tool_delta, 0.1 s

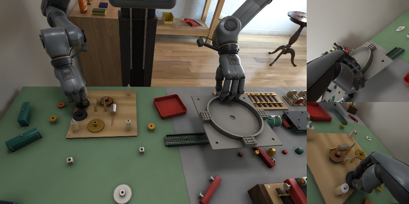R -232 479 455, 0 100 1, 51 1 -86, 2, tips 16 34 123, 25 59 125, 6 45 63, -13 42 56. L 270 386 435, 3 97 -25, -10 25 96, 20, tips 16 -26 123, 25 -62 125, 6 -62 125, -14 -67 121. Base. Camera 510, 6 71 70, 100 -9 0

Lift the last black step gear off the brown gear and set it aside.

R500500500500500500501t500499500i500501500m500500500r500500500 L500500499501500500485t505462484i498523490m500513494r501507498 B500500500
